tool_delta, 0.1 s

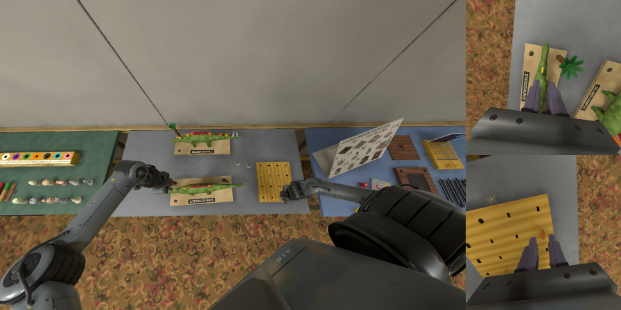R 299 935 103, 0 100 0, 0 0 -100, 23. L -323 796 137, 0 100 0, -7 0 100, 17. Base. Camera 995, 0 93 36, 100 0 0

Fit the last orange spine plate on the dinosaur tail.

R500500502500500500500
